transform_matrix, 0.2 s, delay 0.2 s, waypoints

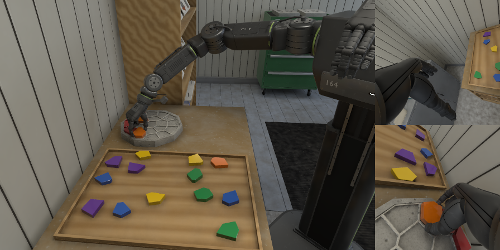R 516 -587 47, -1 -1 -100, 100 2 -2, 29, tips 12 10 104, 12 66 105, 6 37 53, -8 35 48, -18 34 43. L 409 43 440, 0 0 -100, -100 0 0, 81, tips 13 10 103, 18 -89 104, 3 -90 105, -11 -90 102, -24 -88 86. Base. Camera 925 204 586, -55 -66 -51, -76 65 -1
right matrix: -0.016 1.000 -0.015 0.516 1.000 0.015 -0.009 -0.587 -0.008 -0.015 -1.000 0.047; gripper: 0.029; thumb: 0.012 0.010 0.104; index: 0.012 0.066 0.105; middle: 0.006 0.037 0.053; ring: -0.008 0.035 0.048; little: -0.018 0.034 0.043
left matrix: 0.001 -1.000 -0.002 0.409 -1.000 -0.001 0.002 0.043 -0.002 0.002 -1.000 0.440; gripper: 0.081; thumb: 0.013 0.010 0.103; index: 0.018 -0.089 0.104; middle: 0.003 -0.090 0.105; ring: -0.011 -0.090 0.102; little: -0.024 -0.088 0.086
base: 0.000 0.000 0.000

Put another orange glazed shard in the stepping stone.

right matrix: -0.021 1.000 -0.014 0.516 1.000 0.021 0.000 -0.587 0.000 -0.014 -1.000 0.045; gripper: 0.014; thumb: 0.012 0.020 0.103; index: 0.014 0.055 0.104; ring: -0.008 0.035 0.047
left matrix: 0.002 -1.000 -0.001 0.409 -1.000 -0.002 0.000 0.043 0.000 0.001 -1.000 0.440
